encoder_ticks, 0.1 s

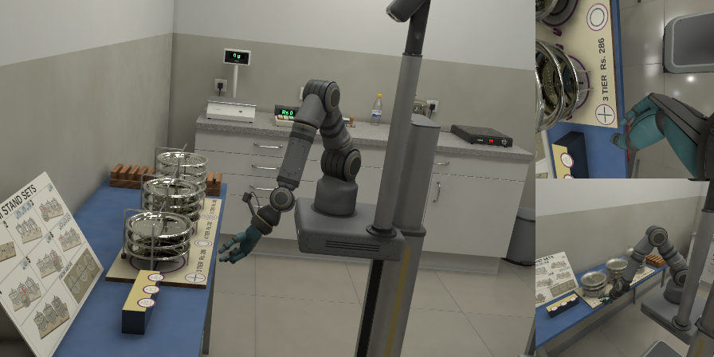R joints -47 29 7 126 66 -23 119, 391 318 902, 79 55 -28, -10 -33 -94, 8, tips 13 24 105, 13 54 105, 5 37 62. Torso joints 584. Base. Camera 343 1613 1511, -4 -96 -29, -99 1 10
1510,2375,2129,3486,2802,1785,3401,8,13,24,105,13,54,105,5,37,62,584,0,0,2048

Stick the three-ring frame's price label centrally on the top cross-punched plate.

1511,2374,2129,3487,2800,1785,3403,8,12,24,105,13,54,105,5,37,62,584,-5,39,2047
